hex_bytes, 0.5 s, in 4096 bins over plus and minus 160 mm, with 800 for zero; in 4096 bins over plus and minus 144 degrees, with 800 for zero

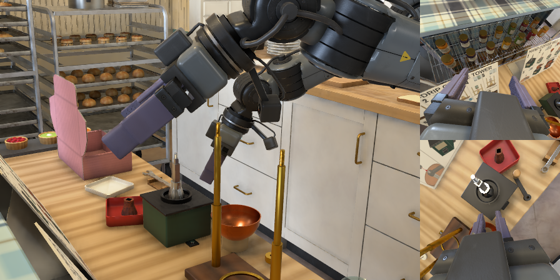R 3 419 1052, -43 90 0, 18 9 98, 26. L -88 161 541, -76 65 1, 2 0 100, 94. Base. Camera 564, 0 31 95, 100 -1 0

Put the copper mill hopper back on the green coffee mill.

5388367A486D7EA795BA1800800800800800800000800800800
